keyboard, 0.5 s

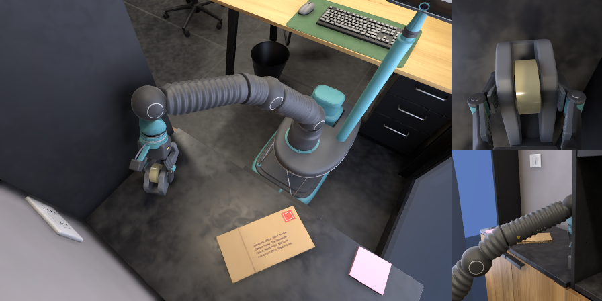R -221 642 298, -12 93 -34, -98 -5 21, 59. Camera 669, -4 86 50, 100 4 0

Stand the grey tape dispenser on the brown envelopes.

> d5 r8 x9
